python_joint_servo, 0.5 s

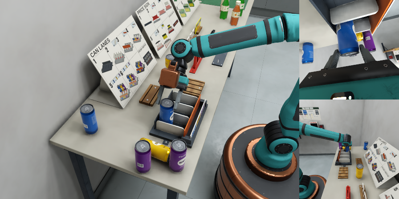R joints 8 -6 115 52 66 -96, 641 84 141, 29 69 -67, -92 38 0, 63. Camera 695 858 861, 2 -74 -67, -100 -2 -1
arm.servo_j([0.133, -0.097, 2.014, 0.905, 1.149, -1.671])
arm.gripper.move(0.063)

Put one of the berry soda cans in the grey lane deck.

arm.servo_j([-0.013, -0.046, 1.849, 0.848, 1.162, -1.511])
